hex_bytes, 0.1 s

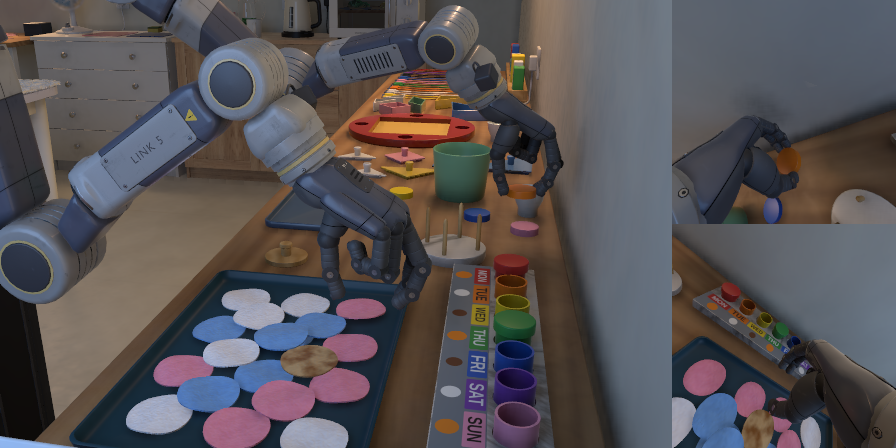R 31 302 631, 0 100 0, 98 0 -21, 48, tips 15 16 125, 23 78 125, 6 78 125, -10 41 66, -21 39 60. L 265 298 960, 0 100 0, -100 0 -6, 36, tips 15 -20 124, 23 -71 125, 7 -71 125, -9 -41 57, -21 -40 52. Base. Camera 384, 0 35 94, 100 1 0

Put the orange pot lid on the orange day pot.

8008008008008008007FF80080080080080080080080080080080080080080080091C8577FC7FE818869C81800800800800800800800800800800800800800800800800800800
